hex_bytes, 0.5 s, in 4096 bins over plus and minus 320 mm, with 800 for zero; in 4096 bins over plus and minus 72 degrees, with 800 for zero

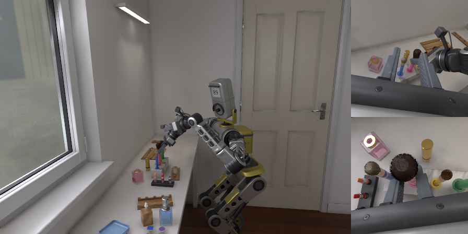R -121 525 1429, -67 74 -8, -12 0 99, 20. L -50 343 1290, -68 36 64, 69 0 73, 32. Base. Camera 678, -1 21 98, 100 3 0

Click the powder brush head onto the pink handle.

7BE7FE8418057E4805FD5800800800800800800B4D800800800
